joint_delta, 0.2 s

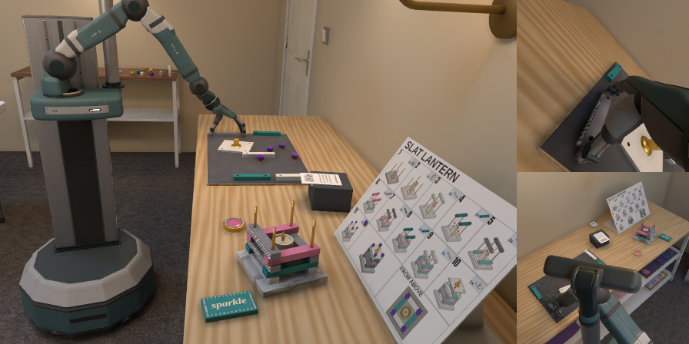R joints -84 47 101 -6 1, 111 611 19, -1 2 -100, 13 99 2, 96, tips 15 -19 119, 21 112 121, 4 112 122. Torso joints 615. Base. Camera 1696 195 545, -87 31 -39, 31 95 5

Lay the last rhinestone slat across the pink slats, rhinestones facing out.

R500485503512500500t500507502i500491503m500495501 B500500500
